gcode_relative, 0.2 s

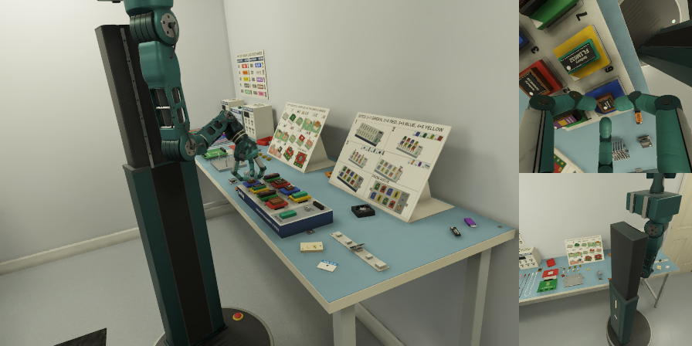R 38 285 73, 2 8 -100, -95 -30 -4, 29, tips 0 -23 136, 19 11 136, -19 11 136. Base. Camera 1062 -393 509, -78 54 -32, 60 79 -11

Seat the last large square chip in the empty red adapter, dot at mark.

G91 G1 X8.0 Y6.5 Z17.0 A0.6 B-0.8 C-1.0 S39.6
M100 (thumb) 0.0 -6.9 0.0
M100 (index) 6.9 3.7 -0.1
M100 (middle) -6.6 3.9 0.1
